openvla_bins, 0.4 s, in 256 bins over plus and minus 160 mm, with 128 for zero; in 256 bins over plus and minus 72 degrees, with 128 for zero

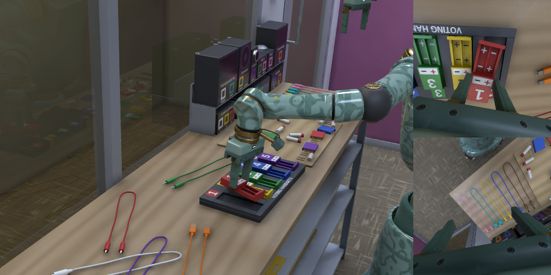R 556 -414 2105, -4 92 40, -76 23 -61, 110. L 86 113 1461, -13 91 39, -63 23 -74, 41. Base. Camera 1555, 4 -91 -40

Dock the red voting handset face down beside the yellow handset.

128 128 128 128 128 128 255 122 141 120 128 115 123 77 128 128 128
